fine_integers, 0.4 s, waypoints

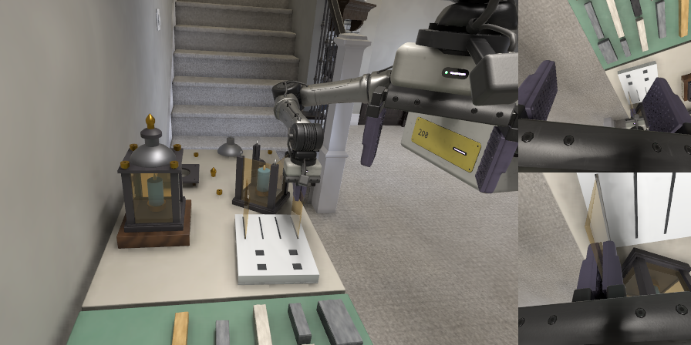R 386 -141 143, 0 0 -100, 99 -17 0, 3. L 498 383 483, 0 0 -100, 77 -64 0, 94. Base. Camera 741 629 603, -26 -86 -43, -96 26 7
38576,-14085,14306,24020,20237,-2,274,49798,38258,48285,-28476,-13260,55,9400,0,0,0

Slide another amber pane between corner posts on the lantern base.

38815,-14605,28685,24106,20127,18,0,49819,38270,48309,-28476,-13260,53,9400,0,-2,0
